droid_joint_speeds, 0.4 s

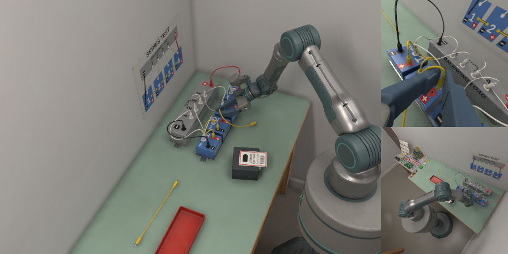R joints 33 63 95 92 53 20, 661 -174 118, 65 53 -54, 68 -73 9, 10. Torso joints 312. Camera -12 893 1447, 41 -52 -75, -83 -56 -7

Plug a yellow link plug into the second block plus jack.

[0.06, 0.15, 0.24, 0.72, 0.39, -0.31, 1.00, 0.000]
